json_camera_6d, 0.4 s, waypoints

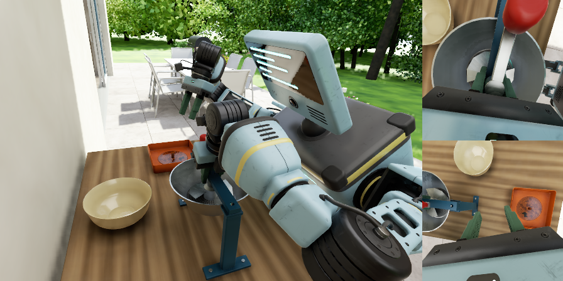R -81 -93 823, -35 92 14, -62 -34 71, 51. L -1 98 641, -16 70 69, 94 -11 33, 28. Base. Camera 544, 4 -90 -43
{"right": {"position": [-0.081, -0.093, 0.823], "rotation": [-0.704, -0.163, -0.692, -0.616, -0.344, 0.708], "gripper": 0.051}, "left": {"position": [-0.001, 0.098, 0.641], "rotation": [-0.302, -0.704, 0.643, 0.940, -0.106, 0.325], "gripper": 0.028}, "base": [0.000, 0.000, 0.000]}

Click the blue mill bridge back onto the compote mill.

{"right": {"position": [-0.081, -0.093, 0.824], "rotation": [-0.704, -0.163, -0.692, -0.616, -0.344, 0.708], "gripper": 0.051}, "left": {"position": [-0.001, 0.098, 0.641], "rotation": [-0.306, -0.697, 0.648, 0.940, -0.114, 0.321], "gripper": 0.050}, "base": [0.000, 0.000, 0.000]}
